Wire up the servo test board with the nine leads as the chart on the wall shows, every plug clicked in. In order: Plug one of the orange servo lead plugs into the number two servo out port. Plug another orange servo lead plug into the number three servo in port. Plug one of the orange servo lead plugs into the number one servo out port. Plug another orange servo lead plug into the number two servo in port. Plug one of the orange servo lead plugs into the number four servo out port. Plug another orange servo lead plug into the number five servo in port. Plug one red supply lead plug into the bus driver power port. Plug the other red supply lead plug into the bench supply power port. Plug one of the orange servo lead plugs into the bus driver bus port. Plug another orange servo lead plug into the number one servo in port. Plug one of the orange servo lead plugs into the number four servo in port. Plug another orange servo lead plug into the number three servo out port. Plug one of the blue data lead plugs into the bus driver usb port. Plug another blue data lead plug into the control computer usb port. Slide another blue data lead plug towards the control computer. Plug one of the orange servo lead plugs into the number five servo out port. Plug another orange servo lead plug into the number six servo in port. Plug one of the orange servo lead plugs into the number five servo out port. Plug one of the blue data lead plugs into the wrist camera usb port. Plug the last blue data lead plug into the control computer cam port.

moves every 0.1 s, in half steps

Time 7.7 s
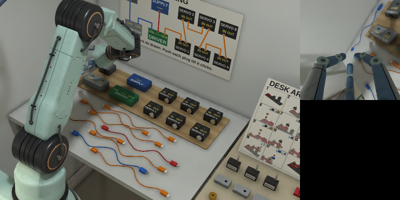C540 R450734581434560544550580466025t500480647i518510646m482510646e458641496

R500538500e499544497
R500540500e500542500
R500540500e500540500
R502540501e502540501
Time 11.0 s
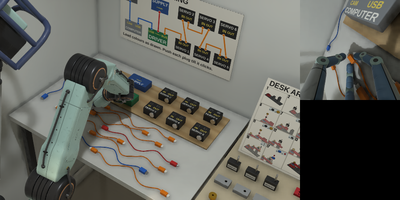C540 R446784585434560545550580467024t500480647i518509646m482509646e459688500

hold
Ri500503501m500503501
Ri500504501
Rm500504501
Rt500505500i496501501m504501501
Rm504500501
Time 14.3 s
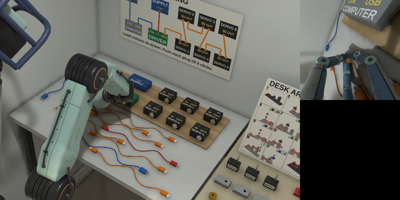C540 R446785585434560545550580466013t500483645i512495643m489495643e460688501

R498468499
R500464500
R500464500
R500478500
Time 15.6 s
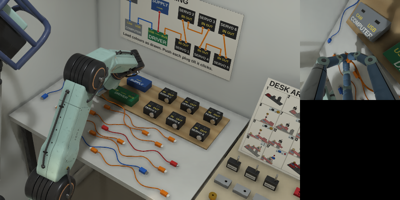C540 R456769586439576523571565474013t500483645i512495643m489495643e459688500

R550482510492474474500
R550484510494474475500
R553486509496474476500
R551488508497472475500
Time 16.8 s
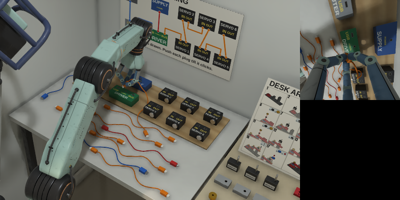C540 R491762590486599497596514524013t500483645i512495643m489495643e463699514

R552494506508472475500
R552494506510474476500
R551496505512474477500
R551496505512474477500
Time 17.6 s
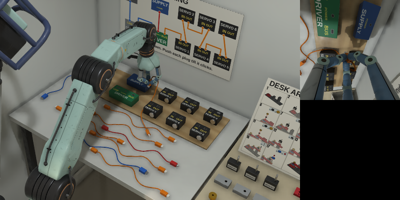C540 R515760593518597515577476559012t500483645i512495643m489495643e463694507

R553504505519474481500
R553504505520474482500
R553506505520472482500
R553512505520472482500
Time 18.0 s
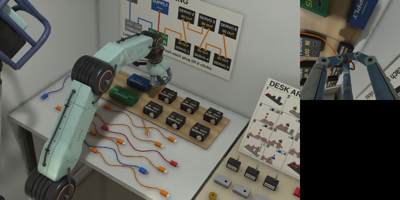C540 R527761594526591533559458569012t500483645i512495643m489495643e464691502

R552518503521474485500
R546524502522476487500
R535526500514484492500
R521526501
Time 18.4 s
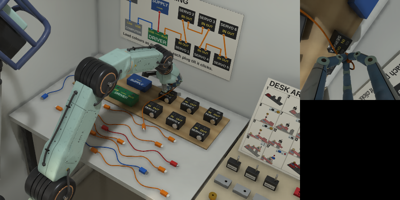C540 R537766595527583549543444571012t500483645i512495643m489495643e468691500

R508516502
hold
hold
hold
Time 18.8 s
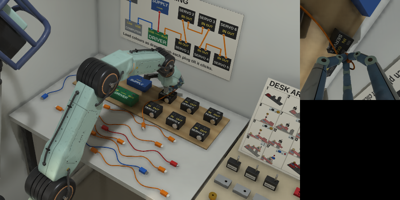C540 R538768596527583549542444571012t500483645i512495643m489495643e468692501

R499504497500500496500
R500506496500500493500
R499506497500500496500
R500508500
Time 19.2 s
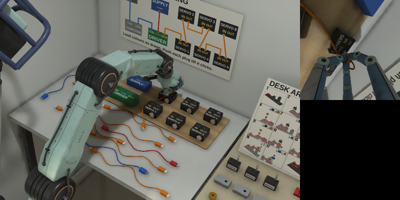C540 R538769595530582549541442571012t500483645i512495643m489495643e468691500

R500510500
R500510500
R500510500
R500510500
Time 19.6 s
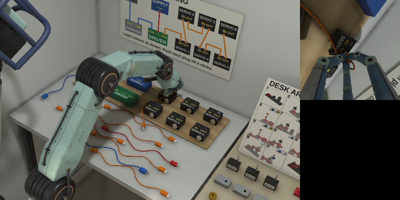C540 R538770595530581550540442571012t500483645i512496643m488495643e468691501

hold
hold
R500514500
R500518500
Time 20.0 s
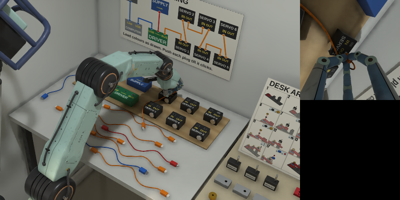C540 R538771595530581550540442571011t500484645i512496643m489496643e468691500

R501522503
R501524503
hold
hold
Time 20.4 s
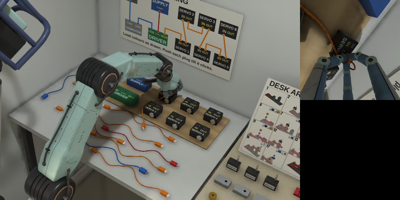C540 R538772595530581550540442570011t500484645i512497643m488496643e468692501

hold
R500510500t500493502i510511504m493514503
R500504500t500491502i513515504m488518504
R502502501t500491502i514516504m486519504
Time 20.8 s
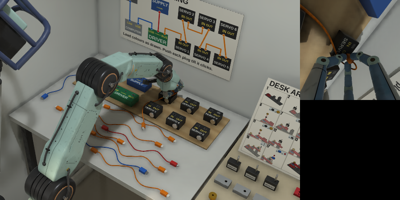C540 R538772595530582549541442571018t500481646i517504645m486504644e468692501

Rt500493502i506512502m488516503
R500500500t500494502i499503500m492511502
R499500497t500501500i493497498m503499499
R497498493t500508497i486491494m513490495
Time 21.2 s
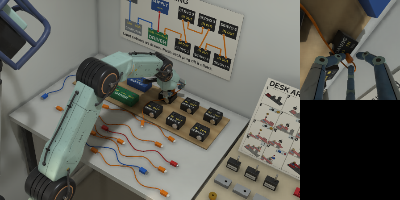C540 R538772595530582549541442571033t500479646i521513647m478516646e468691501

R495494490t500516493i479487489m522484489
R489488484t500516492i480488488m521485488
R486484477t500491503i508504504m493503504
R485470475497498501500t500485506i510508505m490507505
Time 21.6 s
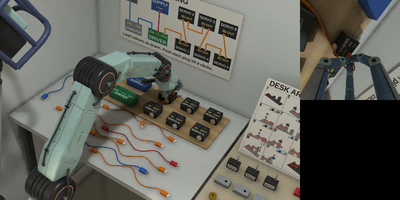C540 R536770592530582549540442571007t500492640i511505642m488506643e466689498

R484452472492496505500i511509506m489507505
R481448470485494509500t500495502i504503502m495503502
R477448465476490513500m500500499
R471454459470488515500m502499499
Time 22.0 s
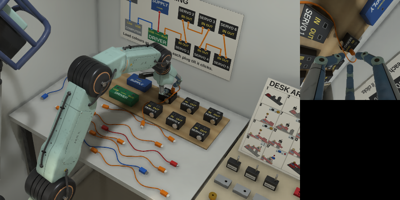C540 R531760584523588542540452578031t500477646i520512647m480512647e463685494

R467464454469488516500t500501500i499499499
R463474449469488516500
R461486448468488513500
R460500447468488513500
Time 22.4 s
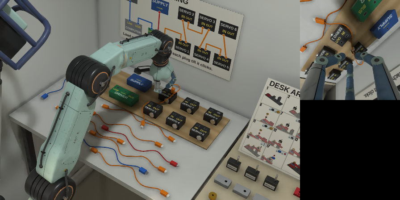C540 R523754573510597523536475590028t500478646i519511646m481511647e462685493

R460510447468488513500
R460520450467488512500
R461530453468488511500
R465542458468488511500
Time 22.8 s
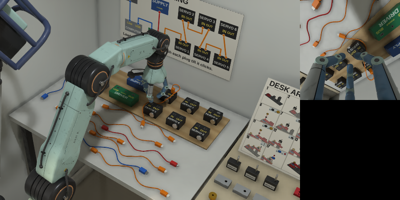C540 R514758562501600501529499596028t500478646i519511646m481511647e462685493

R468548460466488510500
R474554470467490508500
R480556479473490507500
R489548487482494506500
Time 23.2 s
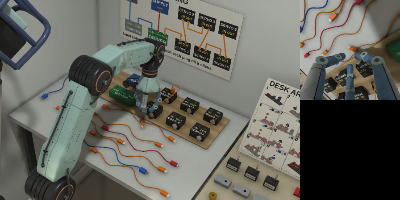C540 R508769554495597478521523595028t500478646i519511646m481511647e463688499

R495534492
R498516496
hold
R500500500
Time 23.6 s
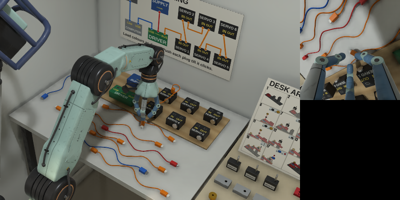C540 R507774553494597475520526594028t500478646i519511646m481511647e464690500

hold
R500502500
R498512499500506500500
R494524499500514500500
R494530499500518500500
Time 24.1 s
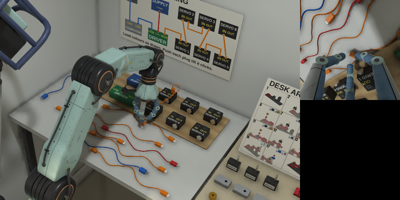C540 R506777553493597475526526593028t500478646i519511646m481511647e465690501

R494530499500518500500
R497526498
R497520498500504500500
R500514500
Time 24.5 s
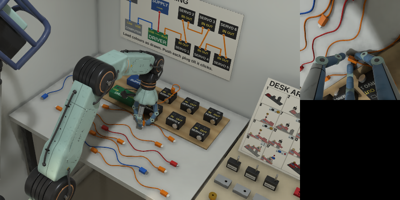C540 R506782553491597475532526591028t500478646i519511646m481511647e466691502

R500508500
R500504500
hold
hold
Ri491495499m510494499
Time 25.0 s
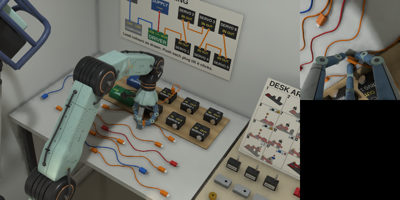C540 R506783553491597476532526591028t500478646i519511646m481511647e466691502

hold
Ri490495499m510494498
Ri490494497m511494496
Ri488495497m513494495
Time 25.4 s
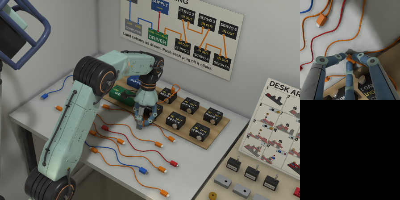C540 R506783553491597476532526591015t500478646i512505647m489504646e466691502

Ri487496496m512496496
Ri490499497m510499497
hold
Ri491501497m510500496
hold
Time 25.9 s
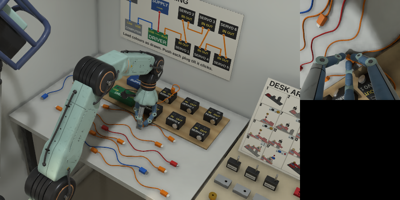C540 R506783553491597476532526591013t500478646i511504647m489502647e466691502

hold
R505504480500492500500
R511504460500486500500
R515506448500484500500
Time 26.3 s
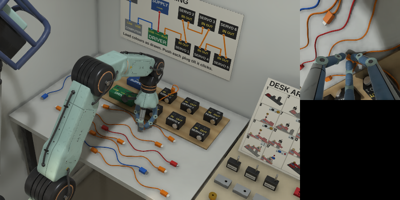C540 R507783548493597476526526593014t500478646i511504647m490503647e465689500

R515506448498484499500
R515508448498484499500
R513508452497486501500
R509508466497490501500
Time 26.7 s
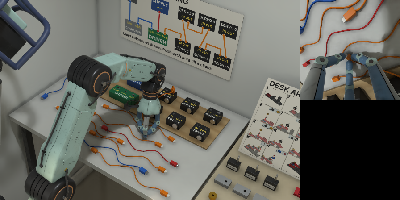C540 R510783538495597475516526595014t500478646i512505647m490504647e463686494

hold
hold
hold
Ri495500498m504499498
Ri499500500m501500500
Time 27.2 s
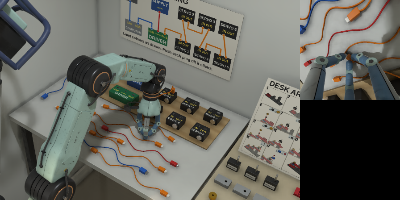C540 R510783537496597474515526595014t500478646i512504647m490503646e463685494

Rt500498500i502501500m498501500
Rt500496500i503502500m496502500
Rt500499500
Rt500503500
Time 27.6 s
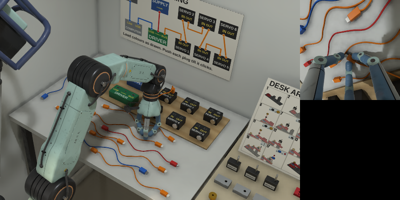C540 R510784537496596474515527595020t500476646i516506647m487504646e463686494

Ri501502500m498503501
Rm499502501
Ri499501500
hold
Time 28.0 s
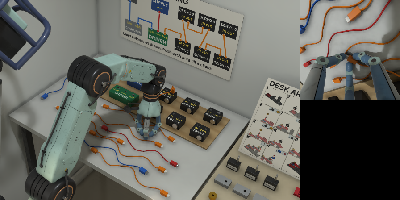C540 R510784537496596474515527595020t500480646i516507647m486506647e463686494

R500498500i499500500m501500500
R500496500
R500492500
R500488500
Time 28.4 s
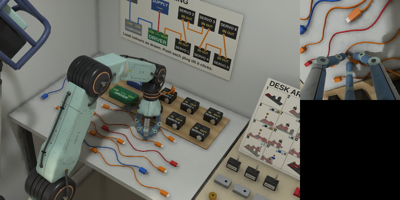C540 R510783537496596474515527595019t500480646i516507647m486506647e463685494

R501484505493498500500
R501480514478494501500i503502500m495503500
R501480522468490502500i503503499m495504500
R500482526463488503500i502503499m496504500
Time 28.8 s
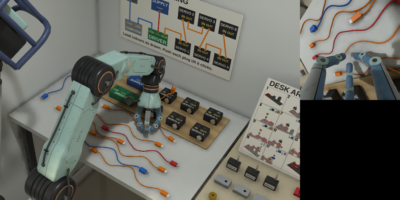C540 R510778540497591458510542590024t500480646i518509647m483509647e465689499

R500482523463488503500
R500482523464488501500
R499482521464488501500
R499484521463488503500
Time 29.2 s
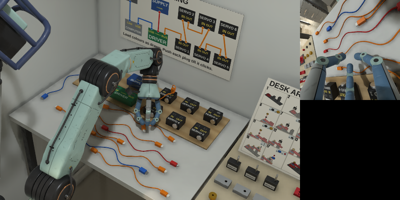C540 R511773544500576435501565576025t500480646i518510646m482510647e468700512

R500486519470492503500
R499494509484496500500
hold
hold
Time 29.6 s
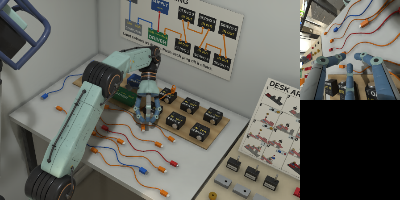C540 R510772545501569428499572569025t500480646i518510646m482510647e469706518

hold
hold
R501486505509500501500
R501472510518500502500
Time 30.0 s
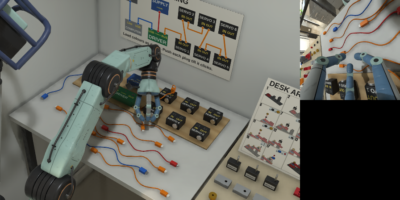C540 R511770546501572431499569572025t500480646i518510646m482510647e469705517

R500470512528500501500
R499476513535500500500
R499480513537500501500
R500482512534500502500
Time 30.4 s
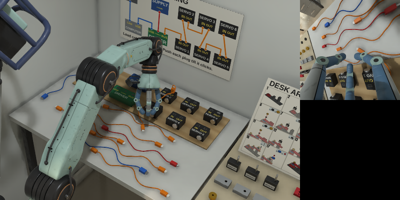C540 R510765549501587451498549587025t500480646i518510646m482510647e467696509

R500490507521500501500
hold
hold
hold
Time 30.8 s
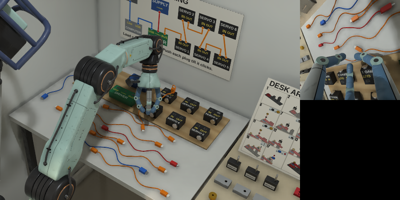C540 R510765550501590456498544590025t500480646i518510646m482510647e465694506

R492512502509498501500t500498500i501501500m499501500
R483524501516494500500
R482532498523490500500
R485536498527488502500
